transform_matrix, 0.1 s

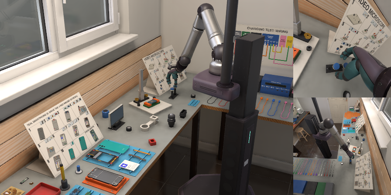R 534 -150 109, 0 -1 -100, 97 -26 0, 54, tips 15 12 124, 23 81 125, 6 82 125, -10 40 66, -22 39 60. Base. Camera -903 1640 1053, 62 -66 -42, -73 -68 -1
matrix: 0.259 0.966 0.000 0.534 0.966 -0.259 -0.007 -0.150 -0.007 0.002 -1.000 0.109; gripper: 0.054; thumb: 0.015 0.012 0.124; index: 0.023 0.081 0.125; middle: 0.006 0.082 0.125; ring: -0.010 0.040 0.066; little: -0.022 0.039 0.060
base: 0.000 0.000 0.000

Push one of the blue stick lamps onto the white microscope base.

matrix: 0.267 0.964 0.005 0.533 0.964 -0.267 -0.001 -0.150 0.000 0.005 -1.000 0.103; gripper: 0.055; index: 0.024 0.082 0.125; middle: 0.006 0.081 0.126; ring: -0.010 0.040 0.067; little: -0.021 0.039 0.060
